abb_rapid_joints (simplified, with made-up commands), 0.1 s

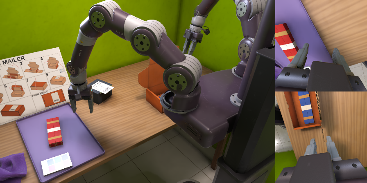R joints 15 30 21 89 20 47 -122, 471 -241 230, -1 26 -96, 100 3 0, 30. L joints 31 52 10 91 1 27 -67, 437 411 110, 1 -1 -100, -57 -82 0, 67. Torso joints 774. Base. Camera -407 669 790, 69 -46 -56, -54 -84 2
T_ROB_R: MoveAbsJ [15.1,29.7,20.9,88.8,20.2,46.9,-121.6], v10, fine, tool0;
T_ROB_R: g_MoveTo 30.2;
T_ROB_L: MoveAbsJ [30.9,51.6,10.5,90.9,1.4,26.8,-67.0], v10, fine, tool0;
T_ROB_L: g_MoveTo 67.3;
Set_torso [774.1];
Set_base [0.0,0.0,0.0];

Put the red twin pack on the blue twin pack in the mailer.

T_ROB_R: MoveAbsJ [15.1,29.7,20.9,88.7,20.1,47.0,-121.6], v10, fine, tool0;
T_ROB_L: MoveAbsJ [36.1,58.1,7.1,80.7,0.8,33.4,-61.6], v500, fine, tool0;
Set_base [0.2,0.2,0.0];
